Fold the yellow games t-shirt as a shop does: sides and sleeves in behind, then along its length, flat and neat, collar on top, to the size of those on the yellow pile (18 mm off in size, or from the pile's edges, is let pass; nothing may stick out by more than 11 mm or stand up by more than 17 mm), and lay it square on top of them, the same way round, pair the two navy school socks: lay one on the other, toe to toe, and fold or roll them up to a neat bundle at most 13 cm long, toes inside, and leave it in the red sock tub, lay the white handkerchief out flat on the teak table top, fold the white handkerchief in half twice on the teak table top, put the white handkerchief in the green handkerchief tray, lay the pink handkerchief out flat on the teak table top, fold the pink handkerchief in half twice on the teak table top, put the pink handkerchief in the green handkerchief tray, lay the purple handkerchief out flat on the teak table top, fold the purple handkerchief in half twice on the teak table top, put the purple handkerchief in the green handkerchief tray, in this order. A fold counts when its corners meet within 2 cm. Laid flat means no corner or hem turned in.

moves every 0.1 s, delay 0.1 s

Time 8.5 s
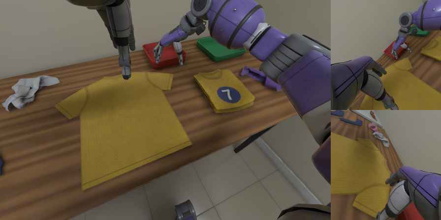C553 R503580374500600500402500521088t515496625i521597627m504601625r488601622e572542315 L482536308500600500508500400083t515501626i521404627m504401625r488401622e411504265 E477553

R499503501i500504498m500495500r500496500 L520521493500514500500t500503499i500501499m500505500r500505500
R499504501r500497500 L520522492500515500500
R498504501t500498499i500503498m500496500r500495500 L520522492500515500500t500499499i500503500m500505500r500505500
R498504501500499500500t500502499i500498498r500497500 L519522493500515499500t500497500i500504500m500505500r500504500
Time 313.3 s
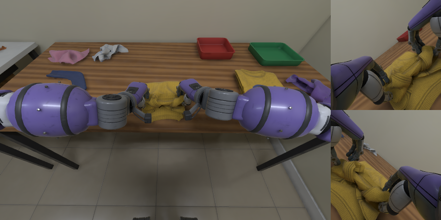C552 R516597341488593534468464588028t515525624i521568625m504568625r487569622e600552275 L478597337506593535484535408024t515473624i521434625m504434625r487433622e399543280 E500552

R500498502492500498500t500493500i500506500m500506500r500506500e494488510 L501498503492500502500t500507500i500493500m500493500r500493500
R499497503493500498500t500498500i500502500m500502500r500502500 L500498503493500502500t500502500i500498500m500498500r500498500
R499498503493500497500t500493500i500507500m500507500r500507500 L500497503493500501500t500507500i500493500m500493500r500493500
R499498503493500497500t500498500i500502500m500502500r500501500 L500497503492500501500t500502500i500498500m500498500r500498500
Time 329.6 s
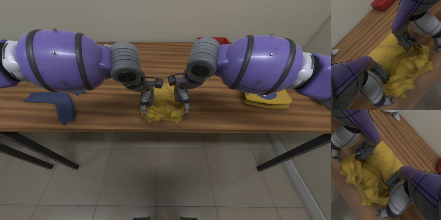C552 R515595329510596475471527592052t515513625i521580626m504580625r487581622e588538289 L481596328492597478480477405041t515481625i521425626m504425626r487425622e409529289 E500552

R501503497508500503500t500498500i500502500m500502500r500502500 L500503497509500498500t500502500i500499500m500499500r500499500
R501503497508500503500t501497500i500503500m500503500r500503500 L500503497509500498500t500506500i500494500m500494500r500494500
R500503497508500503500 L500503497509501498500t500501500i500499500m500499500r500499500
R500504497508500502500 L500504497509501498500t500506500i500494500m500494500r500494500
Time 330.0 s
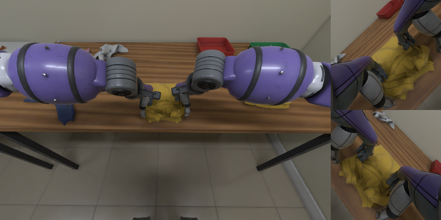C552 R515596328506599487470514594059t515510625i521584626m504584625r487585622e592539286 L481597327495599491480490403050t515486625i521421626m504421626r487420622e406531287 E500552

R500503498508500502500t500499500 L500503497508500498500e497503497
R500502499505500502500 L500502498505500499500
hold
L500501500
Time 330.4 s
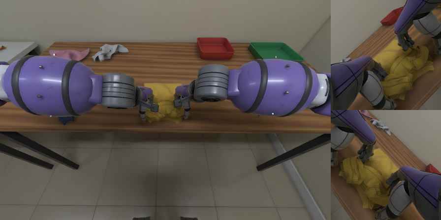C552 R515598328503600498470503595061t515509625i521585626m504585625r487586622e594542284 L481598326498600502479502402061t515491625i521415626m504415626r487414622e404533286 E500552

hold
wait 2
R499500501501499500500m500499500r500499500 L500500501t500499500m500501500r500501500
Rt500503500i500499500r500495500 L500501502t501495500i500501500r500505500
R499501501500500501500t501518498i500491499m500494499 L500501502499500499500t501480498i499509499m500506499
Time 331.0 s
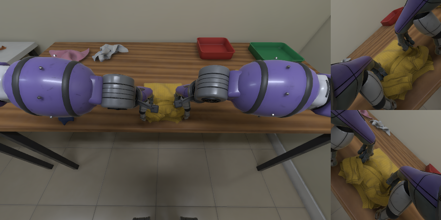C552 R515598328503600498469502595062t515508625i521585626m504585625r487586622e594542284 L481598326498600502479502402062t515491625i521415626m504415626r487414622e404533286 E500552

R500501501500500501500t500503500i500496500m500495500 Lt500496500i500504500m500505500
R500501502501500501500t500502500i500496500m500496500r500497500 L500500502499499499500t499500500i500504500m500505500r500503500
R499501502t500505500i500496500m500497500r500493500 Lt500497500i500504500r500507500
Rt500501500i500498500m500498500r500498500 L501500502t501481497i500511499m500505499
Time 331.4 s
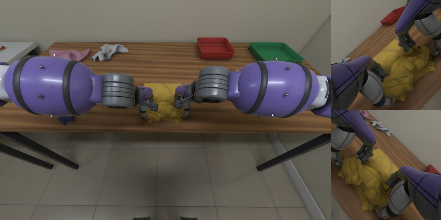C552 R515598329501600499469501595049t515516625i521580626m504580625r487580622e595542284 L481599327499600501479501402048t515483624i521420626m504420625r487419622e404533286 E500552

R500501501501499501500t500505500i500496500m500498500r500495500 L501500502499500500500t502473493i500515497m500507498
R500501502t501517496i500488498m500493499r500495500 L500500502499500499500t500504500i500501500m500504500
Rt499503500i500495500m500496500r500495500 Lt500496500i500505500m500504500r500506500
R498500501i500498500m500496500 L500501501t501488496i500510498m500506499r500506500
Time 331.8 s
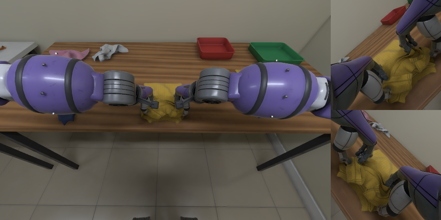C552 R515599329500600500468500595036t516524624i521573625m504576625r487574622e595543283 L482599328500600500480500402019t516464621i521432624m504427624r487426622e404533286 E500552

Rt500504500i500497500r500496500 Lt502475491i499515496m500508498r500505500
R499500501t502522494i499488497m500494499r500496500 L500500502i499512496m500508498r500505500
R499500502t504536485i499479494m500490497r500496500 Lt501492498i500507499m500505500r500504500
Rt504536482i499478492m500487496r500496500 Lt501495499i500506499r500504500
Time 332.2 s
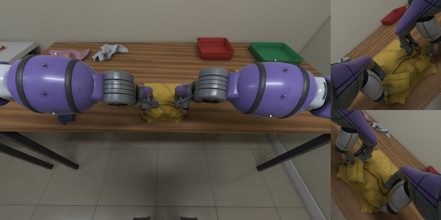C552 R514599330500600500468500595020t516533623i521566624m504571625r487569622e594543284 L482599328500600500480500402004t516455619i520439623m504434623r487432622e404533286 E500552

Rt503524487m500490497r500495500 L500500501t501492498i500508498m500503500r500503500
R499500501t503520489i500482493m500492498r500495500 Lt501490496i500510497m500504499r500504500
Rt504521488i500480492m501491497r500496500 L501500501t501488496i500511497m500504499
R499500501t504522488i499479492m501491497r500497500 Lt502482491i499515495m501506498r500503500
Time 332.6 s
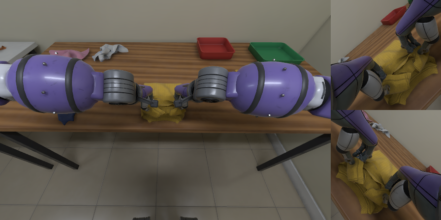C552 R514599330500600500468500595000t516547618i521562624m504564623r487564622e594543284 L482599329500600500480500402003t516455620i521439624m504436624r487437622e404533286 E500552

Rt503523487i498478491m501490497r500497500 L500500501t503477488i499519493m501508497
R499500501t504524486i499476491 L500500502t504472483i499523490m501510496r500502500
R499500502t505525485i502475490m500490496r500498500 L500500502t504471482m500510496
R499500502t505526484m501490496r500498500 L500500502i497524489m500511496r500502500
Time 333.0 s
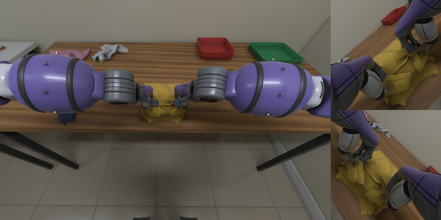C552 R514599331500600500468500595000t515547619i517562624m504562624r487560622e594543284 L482599329500600500480500402001t518454620i523439625m504438624r487440622e405533286 E500552

R499500502t506527484i504474489m501490496r500498500 L500500502t503470482i493523490r500502500
Li495524489
Rm501489496r500499500 Lt505470481i498526489m501511496r500502500
Rt505528483i502473488r500499500 Lm501512495r500502500
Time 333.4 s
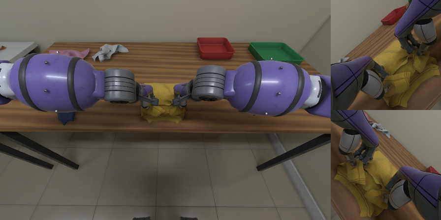C552 R513599331500600500468500595000t516547619i518562625m504561624r487558622e593543285 L482599330500600500480500402000t518454620i527439625m504439624r487442622e405533286 E500552

Rm501488495 Lt504469480
Ri501472488r500499500 Li498527488
Rr500499500 Lm500512495r500501500
Rr500499500
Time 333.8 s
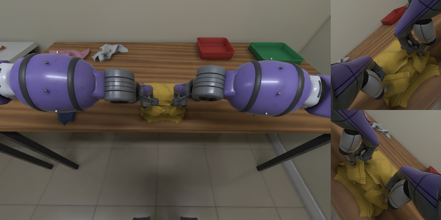C552 R513599331500600500468500595000t516548620i519562625m504561625r487557622e593543285 L482599330500600500480500402000t515454621i521439626m504440624r487444622e405533286 E500552

Rt503529482i498471487m501489495r500498500 Li500528487
Lt506468480
hold
Rm500490495
Rt502529481 Lm502512495r500501500
hold
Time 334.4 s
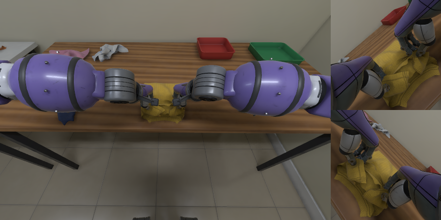C552 R513599331500600500468500595000t519548620i522562626m504557623r487554622e593543285 L482599330500600500480500402000t515453621i520439626m503440624r487445622e405533286 E500552

Li499529487
Ri497470486r500499500 Lt506468479
Rm501493497 Lm500513494
Lt505467479
Rt503529481
Lr500501500
hold
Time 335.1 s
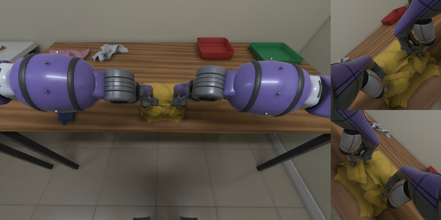C552 R513599331500600500468500595000t519548620i522563626m504555623r487553622e593543285 L482599330500600500480500402000t516454621i522439626m503441625r487447622e405533286 E500552

Li497529486m501513494
hold
Lt505466478
hold
R500497500 L500497500
R501490501 L500490501
R501484503501500501500 L499484502501500500500
R501481504e502488501 L499481503
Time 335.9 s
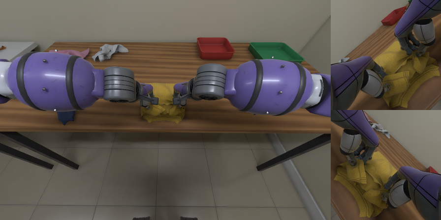C552 R513597332500600500468500595000t519548620i522563626m504555623r487553622e593542285 L482597330500600500480500402000t517453621i523439626m503441625r488447622e405532286 E500552

R501479505501500501500e500486502 L499479505502499500500
R500477507502500501500 L499476507
R500476509 L498476508501500500500
R501474511501500500500 L498475510501501500500e497485498
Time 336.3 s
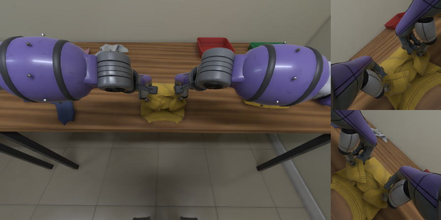C552 R513588334499600503468497595000t519548620i522563626m504555623r487553622e594537285 L481588332500600503481503402000t517453621i523439626m503441625r488447622e404528286 E500552

R500474514 L498473514501501499500e500483499
R499473517501499500500 L497473517
R499472520 L497473520501501500500
R499473522 L498473522
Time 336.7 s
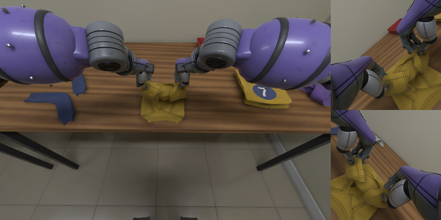C552 R513577340499600504468496595000t519549620i522563626m504555623r487553622e593532287 L480577338501600504480504402000t517453621i523439626m503441625r488447622e404522285 E500552

R499475525 L498475524501501500500
R498480525 L498479523500501500500
R498482525499499500500e487488508 L497481525499500500500
R498484525 L498484525498499500500
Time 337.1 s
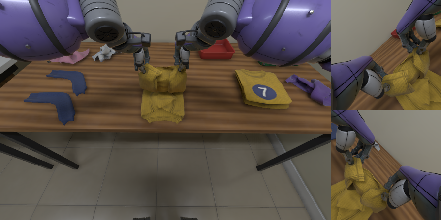C552 R513566350499600504467496594000t519549620i522563626m504555623r487553622e588528290 L479566348501600504478504403000t517453621i523439626m503441625r488447622e406518287 E500552

R499485526499499499500 L498486525e513492507
R499488525498500499500 L498488524499499501500
R498490523 L497490522499499501500
R498492521499500500500 L498492521499500500500
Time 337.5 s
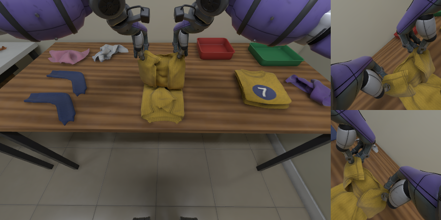C552 R512560361499600501466499594000t519548620i522563626m504555623r487553622e582524293 L478560359500600502479502402000t517453621i523439626m503441625r488447622e411515290 E500552

R499494516 L499494515499500500500
L499497507
R500499501
hold
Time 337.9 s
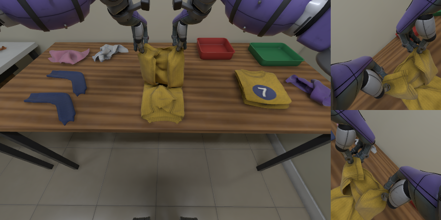C552 R512558367499600500466500594000t519548620i522563626m504555623r487553622e577523296 L478558365500600499479499402000t517453621i523439626m503441625r488447622e415515292 E500552

R500500500 L500500500
hold
hold
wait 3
R500495506501499500500 L500496506501500500500
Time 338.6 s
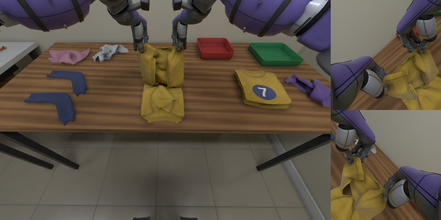C552 R512558367499600500466500594000t519548620i522563626m504555623r487553622e577523296 L478558365500600500480500402000t517453621i523439626m503441625r488447622e415515292 E500552

R500491512502499500500 L499491512502500500500
R499489516503500501500 L499489516503500499500
R498490519503500501500 L498490518504500499500
R498491521504500501500 L498492520505500499500
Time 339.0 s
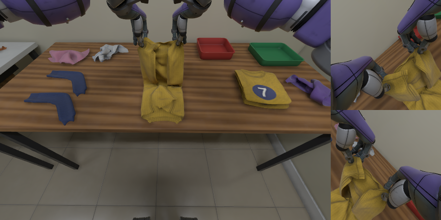C552 R512555373499600503466497594000t519549620i522563626m504555623r487553622e574522296 L477555370501600503480503402000t517453621i523439626m503441625r488447622e417515292 E500552

R499494522505500501500 L498494522505500499500e509499504
R499498523505500501500 L497497523505500499500e509499504
R499501524505500502500 L498499524506500499500
R498504523505500502500m500492496 L498505523506500499500
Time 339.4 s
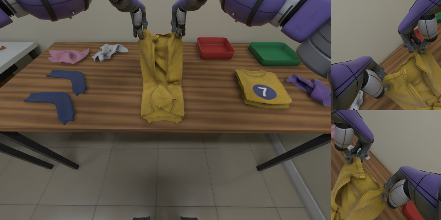C552 R511552382497600509465490593000t519549620i522563626m504555623r487553622e568521298 L476552380502599510480510403000t517453621i523439626m503441625r488447622e421514294 E500552

R499510522505500502500i498469486 L498510522505500499500
R499513519505500502500t503529481 L498513520504500499500
R499515517505500501500 L498515517505500499500
R499515515504500501500t503530481 L499515514
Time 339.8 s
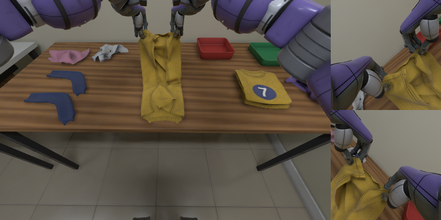C552 R510557392494599516466483592000t518549620i521563626m503554622r487553622e563525300 L476556389504599517480517404000t517453621i523439626m503441625r488447622e425518296 E500552

R498513511503500501500 L499513512503500500500
R500508507r500499500 L500508507i496530486
Ri498468486
hold
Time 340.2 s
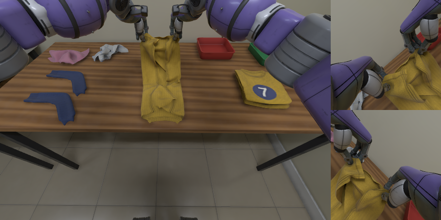C552 R510561396493598519466480592000t518549620i521563627m503554623r487553622e559528300 L475561393504598520480520404000t517453621i523439626m503441625r488447622e427522297 E500552

Rt503530480i498467485 Lr500501500
Rm501493497r500499500
hold
hold
Rt503530480
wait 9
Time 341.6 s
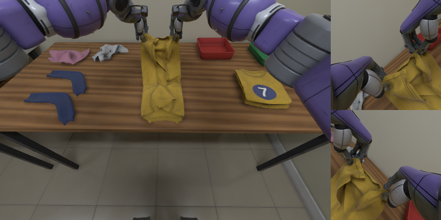C552 R510561396493598519466479592000t518550620i522563627m503553622r487552622e559528301 L475561393504598520480521404000t517453621i522439627m503441625r488448622e427522297 E500552

hold
R500500494501500501500e512498498 L500500495502500499500
R501500487503501501500 L500500488504500499500m501510495
R503500482505501501500 L501500483505500499500
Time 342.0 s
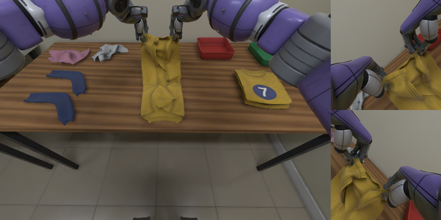C552 R510561394493598521466478591000t518550620i522563627m503553622r487552622e561527300 L475561392505597522480523405000t517452621i523439627m503444624r488448622e426522297 E500552

R503500481505501502500 L502499481505501498500e479496491
R503501481504501502500 L501501482504501498500e480497490
R503501481504501502500 L501500482505501499500e481502491
R502502482504500502500 L501502483504500499500e485505493
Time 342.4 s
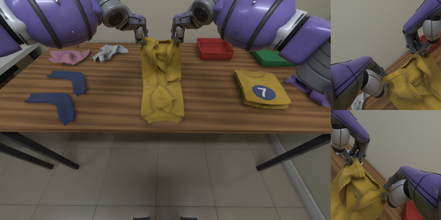C552 R511561387491595528468470590000t518550620i522563627m503553623r487552622e573529297 L476561385507595529480530407000t517452621i523439627m503444624r488448622e416522293 E500552

R502500485504500502500 L501500486503500499500
R501497492 L501498492
R501502497 L500502497
hold
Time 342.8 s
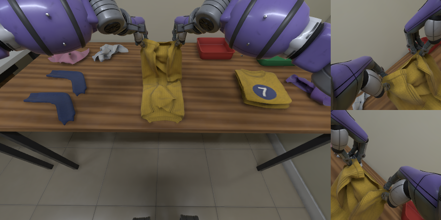C552 R511561382489594533469465589000t518550620i522563627m503553623r487552622e581531294 L477561380508594533480534408000t517452621i523439627m503444624r488448622e411523291 E500552

hold
hold
B499500500
B489500500
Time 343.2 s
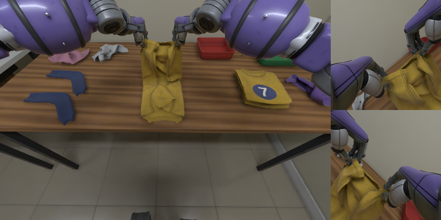C552 R512561382489594532469466589000t518550620i522563627m503553623r487552622e581531294 L476561380508594533480534408000t517452621i523439627m503444624r488448622e411523290 E500552

B474499500
L500497497501500500500 B459498500
B452498500
L500499498 B453498500
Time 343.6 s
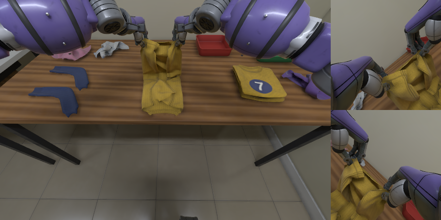C552 R512561382489594532469466589000t518550620i522563627m503553623r487552622e580531297 L476561380508594533480534408000t517452621i523439627m503444624r488448622e411522293 E500552

B464499500
B480499500
hold
hold
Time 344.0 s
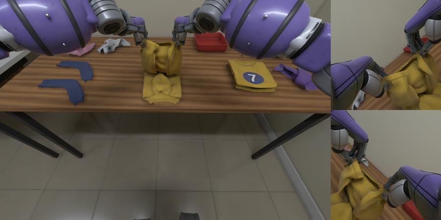C551 R512560382489594533469465589000t518550620i522563627m503553623r487552622e581531295 L476560380508594534480535408000t517451621i523439627m503444624r488448622e411523292 E500552

hold
hold
hold
hold
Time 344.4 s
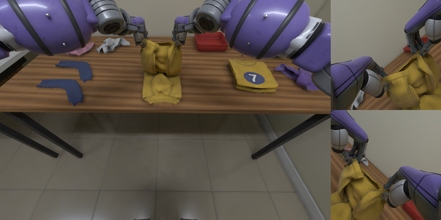C552 R512561382489594532469466589000t518550620i522563627m503553623r487552622e581531294 L476561380508594534480534408000t517451621i523439627m503444624r488448622e411523291 E500552

hold
hold
hold
R501504494502500501500 L500504494502500499500
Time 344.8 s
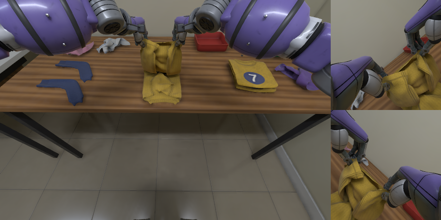C552 R512561382489594532469466589000t518550620i522563627m503553623r487552622e581531294 L476561380508594534480534408000t517451621i523439627m503444624r488448622e411523290 E500552

R501510489505500502500 L500510489505500499500
R502514486506501502500 L500514486506501499500
R502515484507501502500 L500516484507501499500
R503517483508501503500 L500518483508501498500
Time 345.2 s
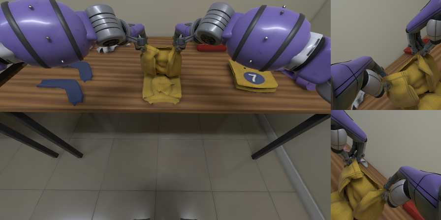C552 R512565377487591539471459586000t518550620i522563627m503553623r487552622e585535292 L476565375509591540480541411000t517451621i523439627m503444624r488448622e408526288 E500552

R502519482508500503500 L500519483509501498500
R502522482509500503500 L500521483509501498500
R502523482509501503500 L501523483509500498500e490523489
R502524483509501503500 L501524483509500498500
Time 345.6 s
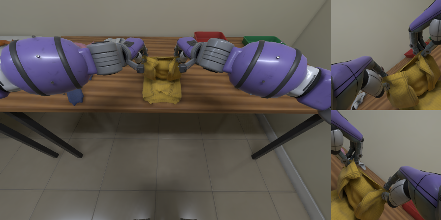C552 R513573370483585550473447580000t518550620i522563627m503553623r487552622e591545286 L477573368512585552480553418000t517451621i523438627m503444624r488448622e402536284 E500552

R502523484508501502500e507524485 L501524484508500498500i496531485
R502524485507501502500e505523485 L500524486507500498500
R501523487507501502500e503524485 L500523487507500498500
R502523488506501502500e502523485 L500522488507500499500
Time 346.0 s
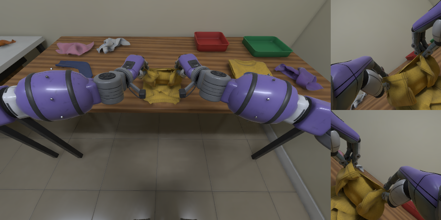C552 R513583363481578560476437574000t518550620i522563627m503553623r487552622e594556279 L477583362515578561482563424000t517451621i523438627m503444624r488448622e400546279 E500552

R502522489506501502500e501522486 L501522489506500499500
R501519492506501502500 L501519492505500499500
R501517493505501501500 L500517493504500499500
R500510496 L500510496503500499500
